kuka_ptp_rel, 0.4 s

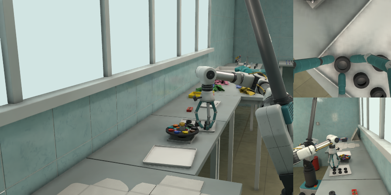R joints 123 69 -89 115 -79 102 -72, 493 -275 838, 0 0 -100, 50 -87 0, 36, tips 0 -24 200, 21 12 199, -21 12 200. Torso joints 129. Base. Camera -80 1295 1361, 51 -84 -21, -86 -51 -2

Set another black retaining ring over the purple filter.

PTP_REL {A1 -0.20, A2 0.12, A3 -0.04, A4 0.03, A5 -0.17, A6 -0.15, A7 -0.12}
GRIP(14.8)
SET_thumb({thumb_x 0.0, thumb_y 3.8, thumb_z -0.9})
SET_index({index_x -3.6, index_y -2.4, index_z 0.0})
SET_middle({middle_x 4.7, middle_y -1.7, middle_z 0.0})
